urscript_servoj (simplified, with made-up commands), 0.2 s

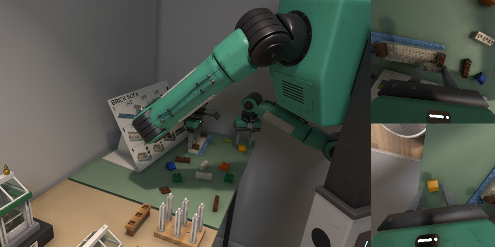R joints 7 0 -37 103 -6 -103 56, 457 -30 54, 19 -8 -98, 35 94 -1, 50. L joints 31 35 -55 100 41 -91 99, 514 204 49, 3 4 -100, -77 64 0, 47. Torso joints 791. Base. Camera -521 694 608, 85 -37 -38, -37 -93 7
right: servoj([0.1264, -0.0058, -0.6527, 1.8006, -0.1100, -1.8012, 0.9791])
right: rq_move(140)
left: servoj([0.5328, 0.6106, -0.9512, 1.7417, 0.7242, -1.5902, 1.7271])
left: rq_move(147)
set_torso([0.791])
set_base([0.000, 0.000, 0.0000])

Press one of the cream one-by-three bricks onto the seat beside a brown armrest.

left: servoj([0.5303, 0.6088, -0.9529, 1.7352, 0.7207, -1.5834, 1.7251])
left: rq_move(170)
set_base([0.000, 0.000, -0.0001])
